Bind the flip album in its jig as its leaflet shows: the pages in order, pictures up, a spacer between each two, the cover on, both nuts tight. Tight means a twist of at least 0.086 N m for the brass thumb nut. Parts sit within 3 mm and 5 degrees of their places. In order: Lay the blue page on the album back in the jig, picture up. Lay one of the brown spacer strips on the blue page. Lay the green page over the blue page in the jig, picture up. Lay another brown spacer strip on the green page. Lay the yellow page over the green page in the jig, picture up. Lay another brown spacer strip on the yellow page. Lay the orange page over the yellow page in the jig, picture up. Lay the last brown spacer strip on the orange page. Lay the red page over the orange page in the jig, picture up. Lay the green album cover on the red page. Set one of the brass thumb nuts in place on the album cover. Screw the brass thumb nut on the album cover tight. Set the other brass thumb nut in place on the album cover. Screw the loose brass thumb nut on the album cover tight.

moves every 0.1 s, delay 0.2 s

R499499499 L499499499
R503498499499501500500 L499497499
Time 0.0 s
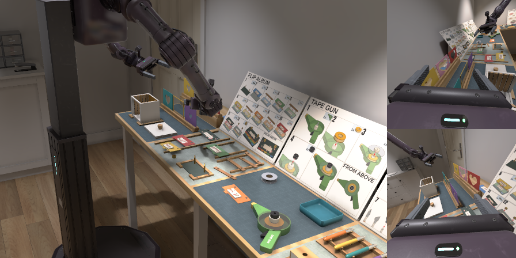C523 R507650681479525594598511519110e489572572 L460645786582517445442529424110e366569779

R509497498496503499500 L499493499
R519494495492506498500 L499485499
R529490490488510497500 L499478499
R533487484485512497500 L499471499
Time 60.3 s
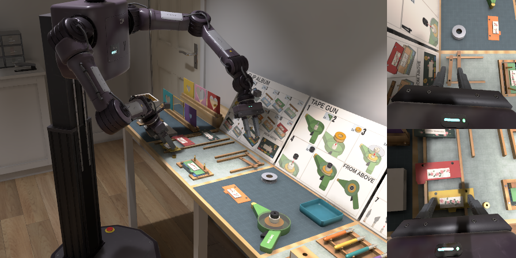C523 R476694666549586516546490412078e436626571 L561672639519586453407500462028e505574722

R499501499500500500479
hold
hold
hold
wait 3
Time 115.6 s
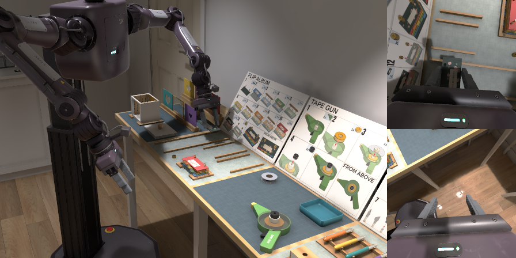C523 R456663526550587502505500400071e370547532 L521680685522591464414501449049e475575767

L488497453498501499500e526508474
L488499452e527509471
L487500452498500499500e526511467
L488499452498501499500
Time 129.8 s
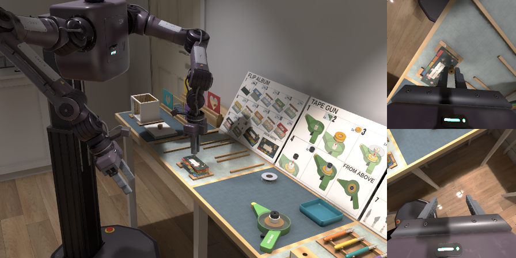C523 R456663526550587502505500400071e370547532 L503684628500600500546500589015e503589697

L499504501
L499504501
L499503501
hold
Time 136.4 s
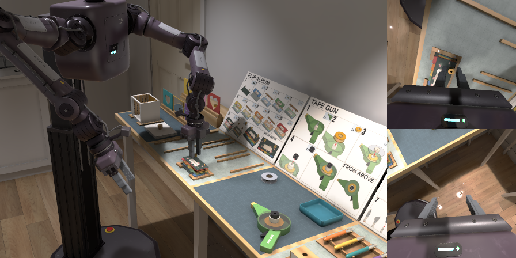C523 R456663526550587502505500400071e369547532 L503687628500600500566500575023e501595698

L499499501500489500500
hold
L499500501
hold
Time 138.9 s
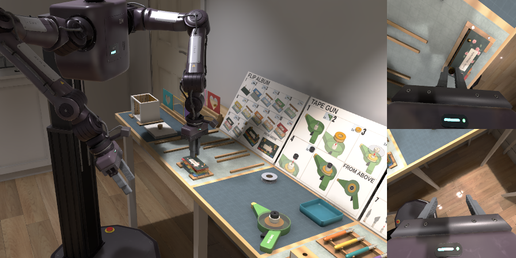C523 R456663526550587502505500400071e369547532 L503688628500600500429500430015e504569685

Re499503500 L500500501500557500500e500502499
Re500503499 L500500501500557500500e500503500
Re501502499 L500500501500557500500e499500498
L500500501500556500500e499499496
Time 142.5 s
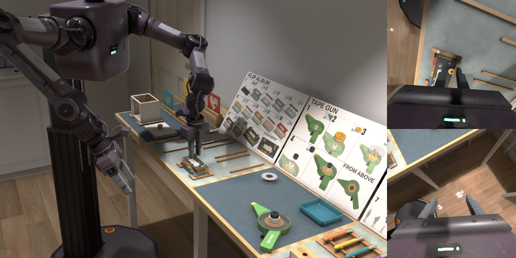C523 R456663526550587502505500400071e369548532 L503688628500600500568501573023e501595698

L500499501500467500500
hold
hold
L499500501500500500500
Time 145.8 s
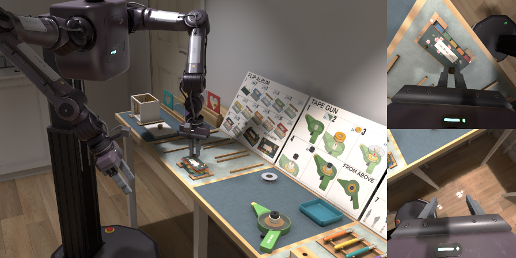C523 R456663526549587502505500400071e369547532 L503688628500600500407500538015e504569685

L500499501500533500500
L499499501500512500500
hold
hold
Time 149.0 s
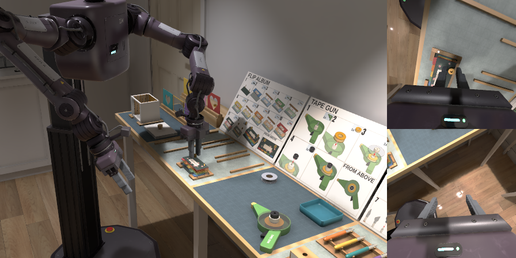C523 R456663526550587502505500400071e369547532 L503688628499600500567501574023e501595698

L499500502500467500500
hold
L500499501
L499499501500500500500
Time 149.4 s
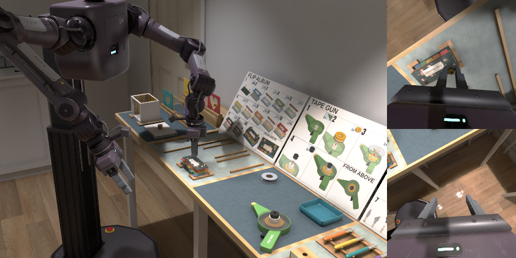C523 R456663526550587502505500400071e369547532 L503688628500600500511500599015e499600699

hold
L499499501
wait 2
L499499501500525500500
L499499501500549500500e506487496
L500499501499557500497
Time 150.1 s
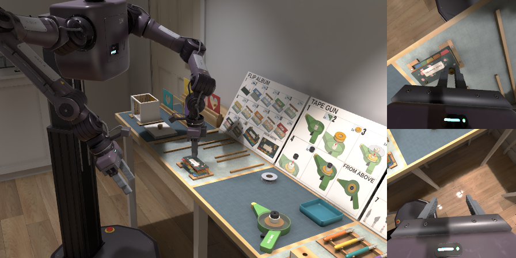C523 R456663526550587502505500400071e369547532 L503688628500600500511500599015e499600699

L500499501499557500500
L500499502500557500500e505484493
L499499502500558500500
L499499501500558500500
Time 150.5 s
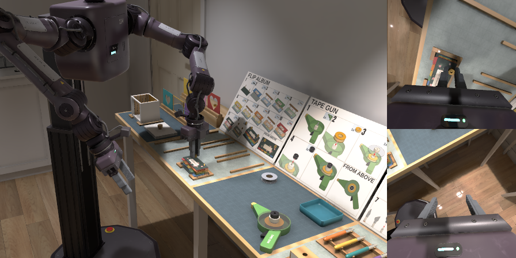C523 R456663526550587502505500400071e369548532 L503688628499600499579501561015e502594698

L499499501500557500500e503485491
L500499501499557500500
L500499501499557500500e503482490
L500499502500557499500
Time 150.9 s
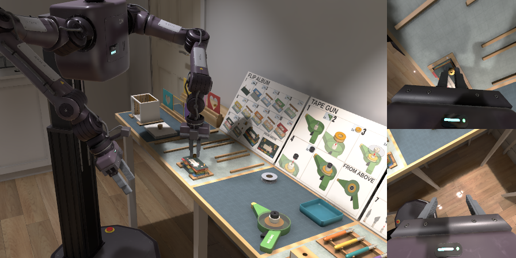C523 R456663526550587502505500400071e369547532 L503688628499600500597501478015e504587695

L500499501500557499500
L499499501500558500500
L499499501500558500500e500482488
L499499501500557500500
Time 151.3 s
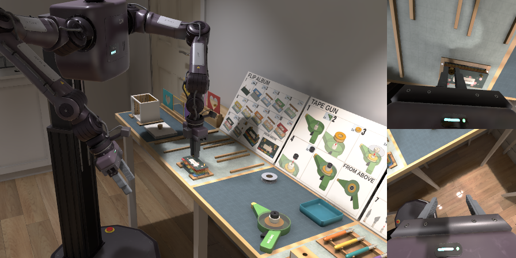C523 R456663526550587502505500400071e369547532 L503688628500600500555500416015e505580691

L500499501500557500500e497480484
L500499501500557500500
L499499501500557500500e498491490
L499499501500557500500e499500497
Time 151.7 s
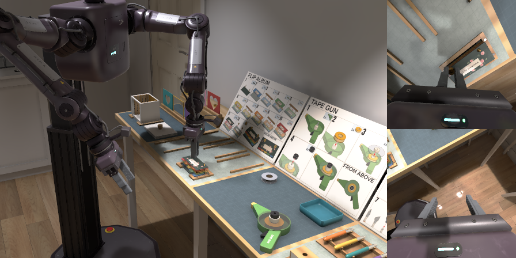C523 R456663526550587502505500400071e369547532 L503688628500600501460500409015e504571686

Re502501499 L499499501500558500500e500503501
Re503501498 L499499501500558500500e500502500
L499499502500557500500e500500498
Re500503499 L499499501500557500500e500500499
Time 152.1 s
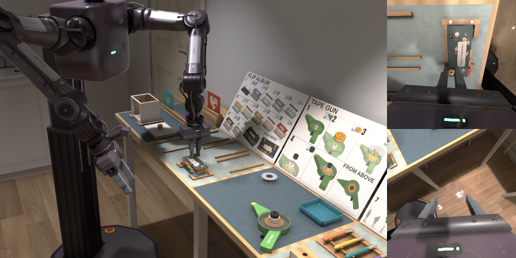C523 R456663526550587502505500400071e369547532 L503688628501600501404501473015e504569684

Re500504499 L499499501500557500500e500501500
Re500502499 L499499501500558500500e500501500
L499499502500554500508
L499499502500533501500
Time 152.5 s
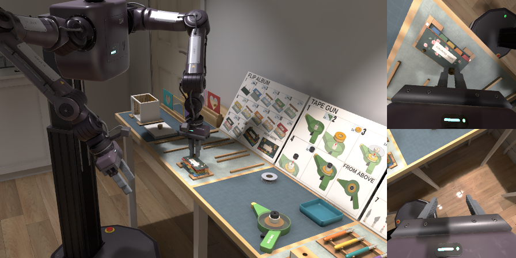C523 R456663526550587502505500400071e369547532 L503688628501600500418501557015e504569684

L499499501500511500500
hold
hold
hold
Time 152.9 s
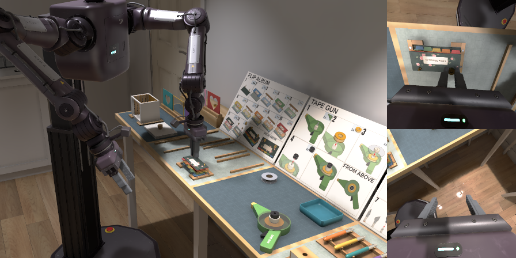C523 R456663526550587502505500400071e369547532 L503688628500600500457500590015e504567683

L500499501500496500500
L500499501500477500500
L499500501500456500500
L499500502500447500500
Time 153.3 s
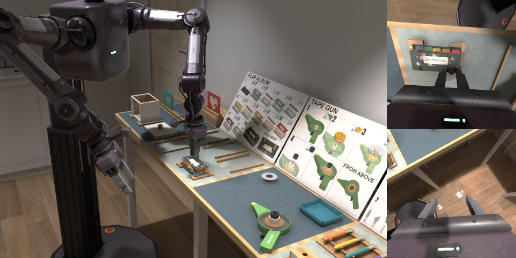C523 R456663526550587502505500400071e369547532 L503688628501600500455500589023e504567683

L500500502500446500500
L500500502499447500500
L499499501500446500500
L499499501500446500500
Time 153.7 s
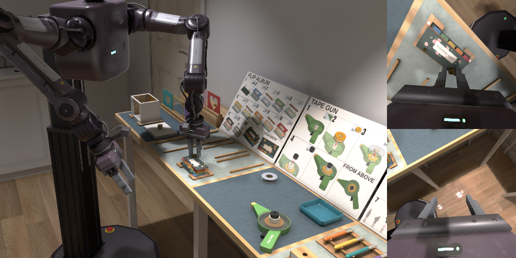C523 R456663526550587502505500400071e369547532 L503688628500600500406500535023e505574688

L499499501500446499500
L499500501500446499500
L499500501500446500500
L499499501500446500500
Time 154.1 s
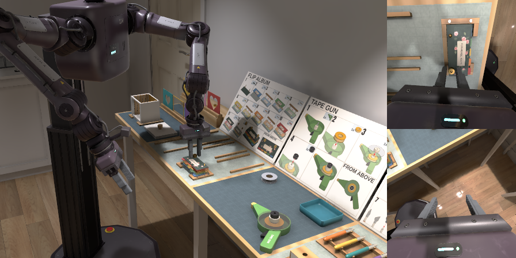C523 R456663526550587502505500400071e369547532 L503688628500600500411500455023e504582693

L500499501500446500500
L500500502500446500500
L499500501500446500500
L499499501500446500500e497509501
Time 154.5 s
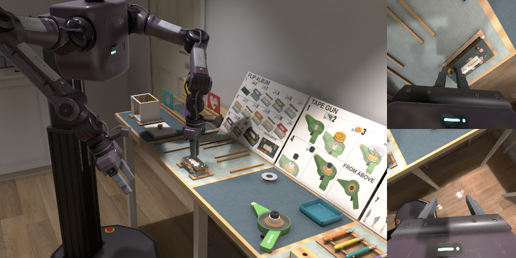C523 R456663526550587502505500400071e369547532 L503688628500600501474501404023e503590696

L499499501500446500500e499502499
L500499501500446499500e499501499
L499500501500446499500e500500499
L499500501500445500500e500500498
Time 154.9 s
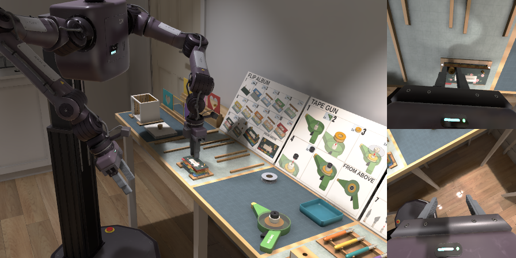C523 R456663526550587502505500400071e369547532 L503688628499600500553501415023e502594697

L499499501500446500500e499502499
L500499501500446500500e500499499
L499499501500446500500e499502499
L499499501500446500500e499501499
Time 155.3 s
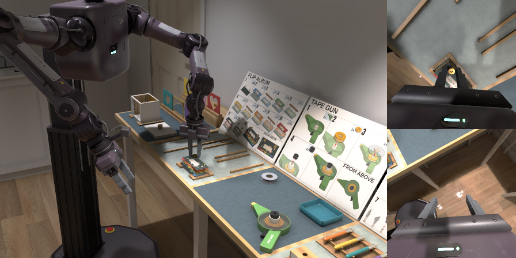C523 R456663526550587502505500400071e369547532 L503688628500600500598500482023e502594698

L499500502500446500500e499502500
L500500502500446500500e500501500
L500499501499449500487e500501499
L500499501499468500500
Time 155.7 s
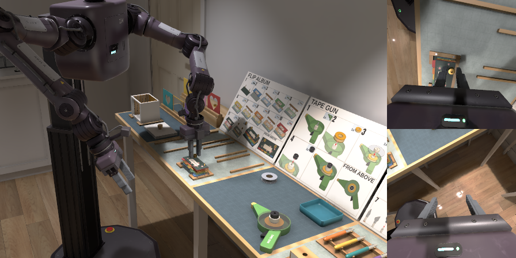C523 R456663526550587502505500400071e369547532 L503688628500600500579500561023e501595698

hold
L499499501500499500500
hold
hold
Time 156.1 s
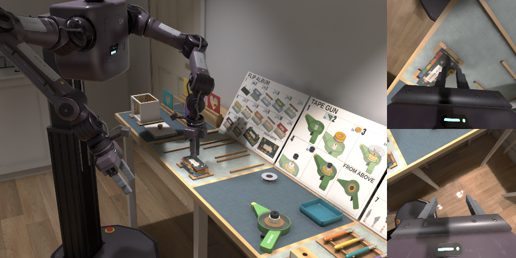C523 R456663526550587502505500400071e369547532 L503688628500600499541501591020e501595699

hold
L499499501500500500495
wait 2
L500499501500524500500
L500499502500548500500e504487494
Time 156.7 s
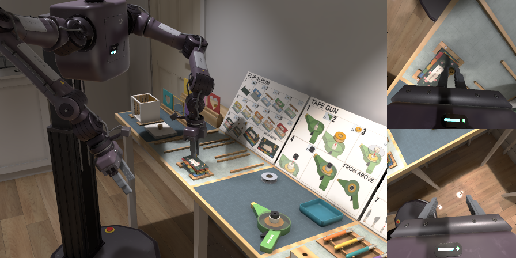C523 R456663526550587502505500400071e369547532 L503688628500600500541500591014e501595698

L499499502500556500500
L500499502500557500500
L500499501500557500500e504483491
L500499501500556500500
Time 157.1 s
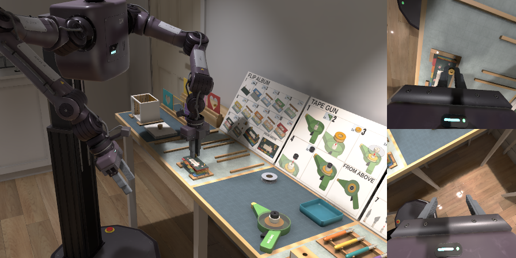C523 R456663526550587502505500400071e369547532 L503688628500600500584500554014e503591697

L500499501500556500500
L500499501499557500500e502484490
L500499501499557500500
L500499501500557499500
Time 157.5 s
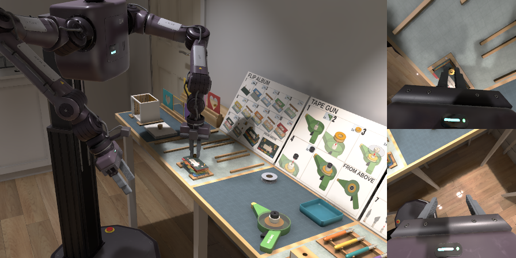C523 R456663526550587502505500400071e369547532 L503688628499600500595501470014e504584694

L500499501500556499500e500482486
L500499501500556500500
L500499501500557500500
L500499501500557499500e497482483
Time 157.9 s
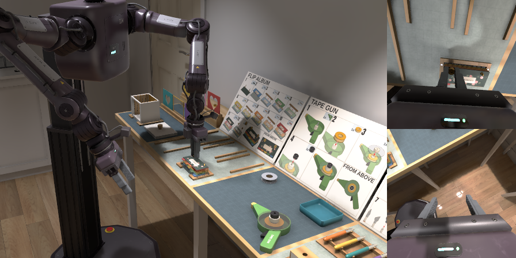C523 R456664526550587502505500400071e369548532 L503688628499600500539501408014e505576689

Re500502499 L500499501500557499500e497487489
Re499503499 L500499501500557500500e499497496
Re499503499 L499499501500557500500e499500498
L499499502500557500500e499499497
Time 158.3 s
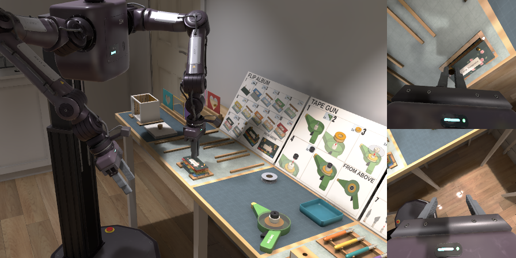C523 R456663526550587502505500400071e369548532 L503688628500600501455501411014e504569684

Re501502499 L499499502500557500500e500500499
Re502502499 L499499501500557500494e500501500
Re501503499 L499499501500557500500e500501499
L499499501500553500500e499500498
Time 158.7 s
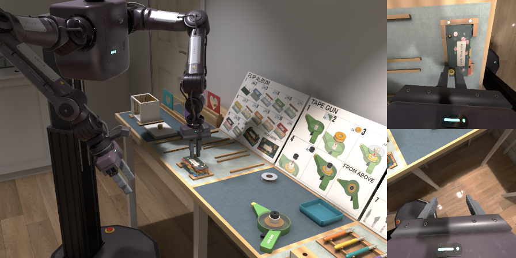C523 R456663526550587502505500400071e369548532 L503688628500600500403500477015e504569684

L499499501500533500500
L500499501500512500500
hold
hold
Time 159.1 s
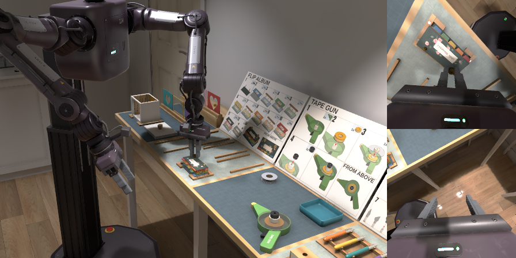C523 R456663526550587502505500400071e369548532 L503688628500600500411500546015e504569684

hold
L499499501499521500500e501504501
L499499501499540500500e501503501
L499499501500529500500
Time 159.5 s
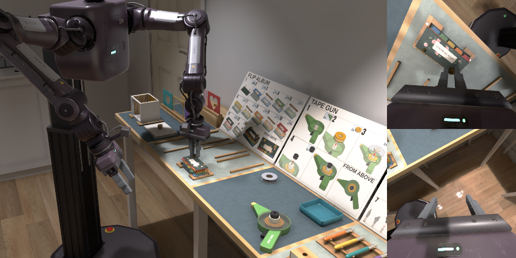C523 R456663526550587502505500400071e369548532 L503688628500600500414500551014e504569684

L500499501500511500500
hold
hold
hold
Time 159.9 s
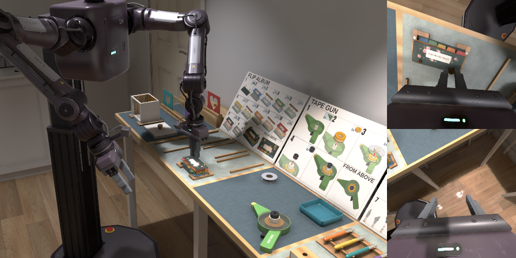C523 R456663526550587502505500400071e369548532 L503688628500600500437500578015e504569684

L499499501500500500512
hold
hold
hold
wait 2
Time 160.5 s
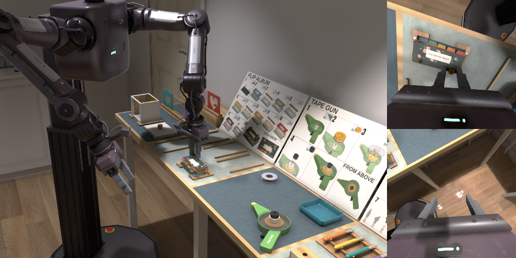C523 R456663526550587502505500400071e369548532 L503688628500600500437500578026e504569684

L500497502
L500493502500499499500
L499486505499494499503
L498479510498486499500
L498475518498476499500
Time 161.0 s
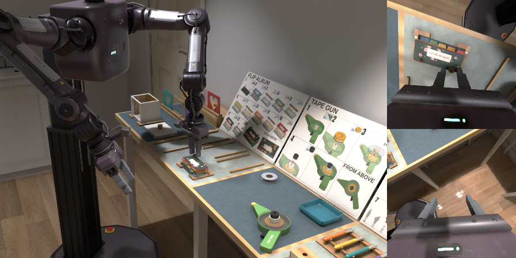C523 R456663526550587502505500400071e369548532 L503686628501600500436501577027e504568684

L498473526497467499500
L499475533496460498500
L499479539495456498500
L499483542495455499500
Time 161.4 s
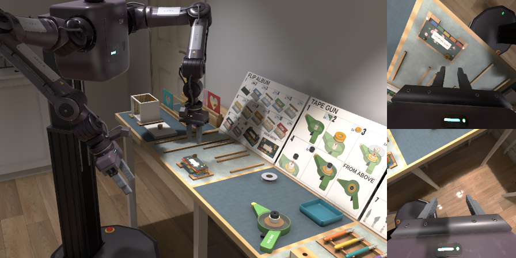C523 R456663526550587503505500400071e369548532 L503675637504600496410505544030e507563697

L500485544495455499500
L501486545495454499500
L501486545495454499500
L500487545495454499500e481499547
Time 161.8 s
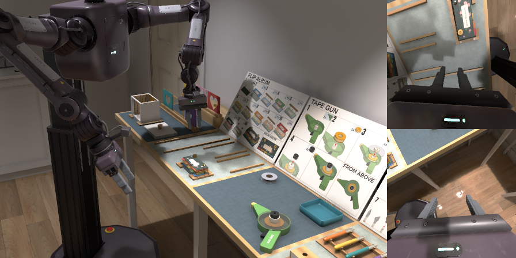C523 R456663526550587502505500400071e369548532 L503667656510599493403508476030e505562721

L500487546494454499500e476497547
L501487547494455498500
L502488547494455498500
L502488548494454498500
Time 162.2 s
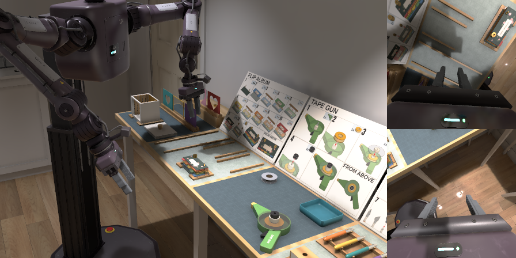C523 R456663526550587503505500400071e369548532 L503661675516598493443504418030e496561744

L502488548493454498500
L502489548493454498500
L502490548493455497500
L502492548493455497500
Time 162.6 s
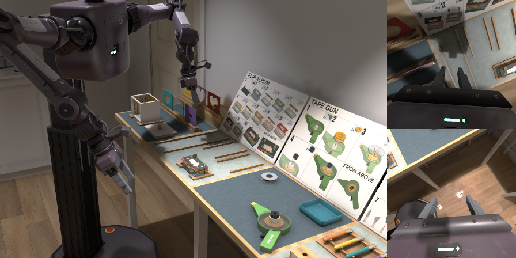C523 R456663526550587502505500400071e369548532 L504656696523597497510494401030e478564765

L502493549493455497500
L502494548493455496500
L502494548493455496500
L502494548493455496500e464504506
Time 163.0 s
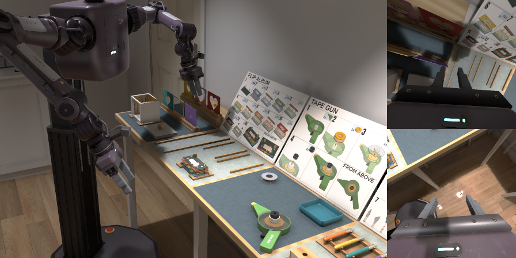C523 R456663526550587502505500400071e369548532 L506653718528596504570482431030e455570777

L503495548492455495500e467496504
L503496547492456494500e472490502
L503496547492457494500e476491501
L504496546492456493500e480498500
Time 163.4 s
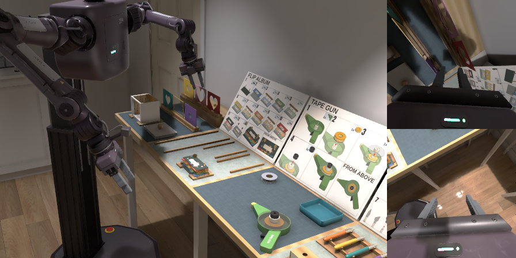C523 R456663526550587502505500400071e369548532 L507650739529595512596472495030e437571781

L503497546491456493500e483495499
L504498545491457493500
L507498545491458493500
L511499545491459493500
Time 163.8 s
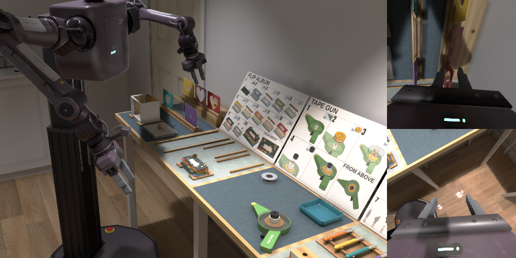C523 R456663526550587502505500400071e369548532 L509649759528594518573467559030e427568781

L514500544491460493500e507504500
L517501543491461493500e511507501
L518501543491462493500
L518502542491463493500
